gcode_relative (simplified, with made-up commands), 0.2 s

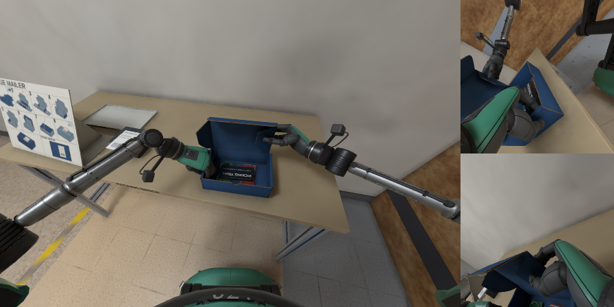R 524 -120 967, 14 97 -21, 99 -13 4, 13, tips 15 31 123, 24 59 125, 6 60 124, -10 42 58, -22 41 52. L 448 93 851, 20 -13 -97, 16 98 -10, 3, tips 14 -35 123, 23 -52 126, 8 -53 125, -11 -43 56, -22 -42 51. Base. Head 0 42. Camera 127 1 1315, 67 1 -74, 1 -100 0

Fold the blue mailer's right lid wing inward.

T1 G91 G1 X-2.5 Y0.0 Z-0.5 A0.1 B0.0 C-0.2 S26.5
T1 M100 (thumb) -0.1 -5.6 1.3
T1 M100 (index) -0.3 6.3 0.4
T1 M100 (middle) 0.7 5.6 1.1
T1 M100 (ring) 0.1 -1.6 2.3
T1 M100 (little) 0.4 -0.5 3.0
T2 G91 G1 X0.0 Y0.0 Z0.0 A0.0 B0.0 C0.0 S0.0
T2 M100 (thumb) 0.1 0.9 0.0
